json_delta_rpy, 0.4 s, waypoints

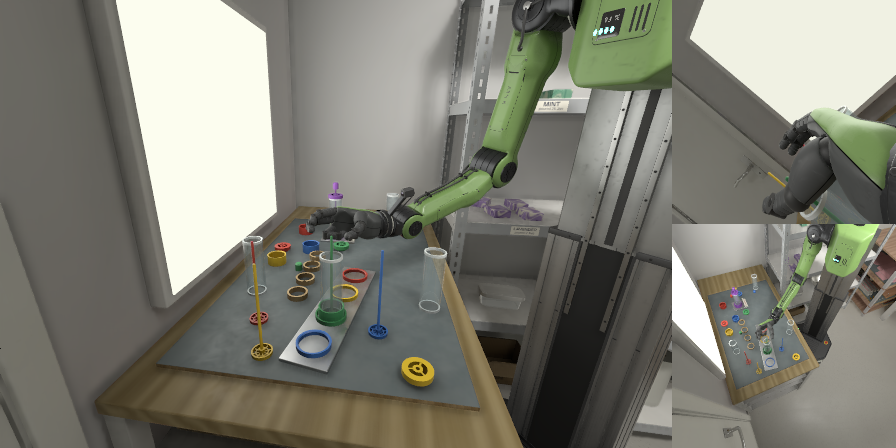R 560 -201 211, 79 61 -1, 61 -78 13, 64, tips 15 7 125, 24 86 125, 7 86 126, -10 40 66. Base. Camera 802 302 412, -43 -85 -32, -89 45 0

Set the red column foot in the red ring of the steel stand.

{"arm": {"position": {"x": 12.9, "y": -61.9, "z": 48.2}, "rotation": {"roll": -10.1, "pitch": 7.4, "yaw": -1.4}, "thumb": {"thumb_x": 0.1, "thumb_y": -0.3, "thumb_z": -0.1}, "index": {"index_x": 0.0, "index_y": 0.2, "index_z": 0.0}, "middle": {"middle_x": 0.0, "middle_y": 0.2, "middle_z": 0.0}, "ring": {"ring_x": 0.0, "ring_y": 0.2, "ring_z": -0.7}}, "base": {"forward": 0.1, "left": 0.0, "turn_left": 0.0}}
